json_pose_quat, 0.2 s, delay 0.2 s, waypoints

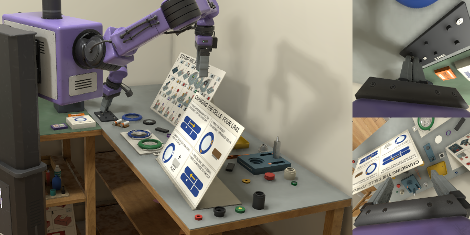R 431 -322 337, 0 0 -100, 68 73 0, 94. L 522 324 24, -8 37 -93, -98 -21 0, 7. Base. Camera -912 -1469 742, 69 65 -31, 69 -72 4
{"right": {"position": [0.431, -0.322, 0.337], "rotation": [0.000, -0.364, -0.931, -0.001], "gripper": 0.094}, "left": {"position": [0.522, 0.324, 0.024], "rotation": [0.119, -0.764, 0.616, 0.149], "gripper": 0.007}, "base": [0.000, 0.000, 0.000]}

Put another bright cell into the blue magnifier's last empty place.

{"right": {"position": [0.432, -0.322, 0.337], "rotation": [-0.003, -0.358, -0.934, -0.001]}, "left": {"position": [0.520, 0.313, 0.062], "rotation": [0.123, -0.761, 0.619, 0.148], "gripper": 0.005}}
